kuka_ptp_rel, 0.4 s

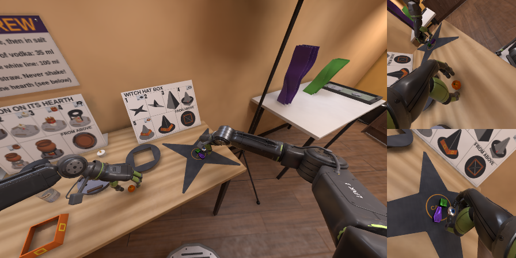R joints 66 33 -82 90 49 -53 39, 559 -85 17, -1 1 -100, 90 43 -1, 12, tips 18 28 107, 18 65 107, 6 45 63, -10 43 56, -22 42 51. L joints 55 77 -76 115 100 -45 -46, 369 255 34, 0 0 -100, -31 95 -1, 47, tips 15 -17 124, 24 -79 125, 6 -79 125, -10 -41 66, -21 -39 59. Torso joints 450. Base. Head -3 41. Camera 107 -3 577, 75 -4 -66, -5 -100 0

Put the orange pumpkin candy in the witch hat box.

R: PTP_REL {A1 -1.38, A2 -0.68, A3 -0.52, A4 -1.61, A5 -1.04, A6 1.50, A7 -0.08}
R: GRIP(7.3)
L: PTP_REL {A1 -1.69, A2 -1.18, A3 -0.82, A4 -1.52, A5 -0.82, A6 1.86, A7 -1.14}
L: GRIP(43.2)
L: SET_thumb({thumb_x 0.2, thumb_y 0.3, thumb_z 0.1})
L: SET_index({index_x 0.0, index_y 1.4, index_z 0.0})
L: SET_middle({middle_x 0.0, middle_y 0.3, middle_z 0.0})
